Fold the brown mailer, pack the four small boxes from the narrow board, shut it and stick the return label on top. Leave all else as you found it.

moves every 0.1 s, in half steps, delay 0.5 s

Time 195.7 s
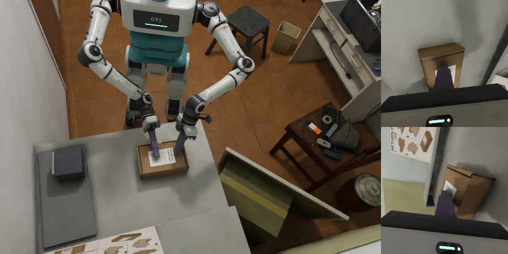C559 R501804387529532410482594528000e424738468 L522804394478587456532464412000e590745476

R460482490 L498512499
R425488480
R416502476
R427510479
R457522488
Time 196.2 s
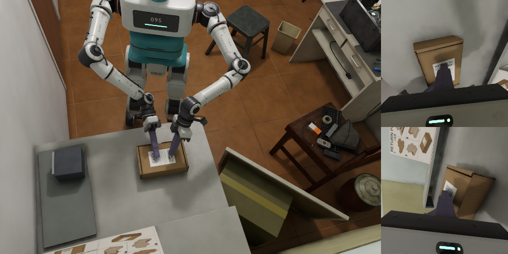C559 R501803387526534410481594529000e426737468 L516804392477588458527465411000e585745472

R485530497 L497508500
R498522499 L482508497
L466506492
L454508489
L455508487
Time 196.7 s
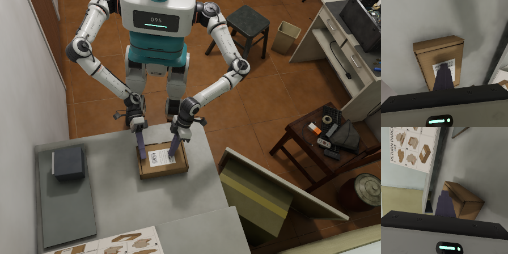C559 R484802383526535410481593530000e413733470 L516804391477588458528464411000e585745472

L454508489
L454508489
L454508489
L455508487
L455508487
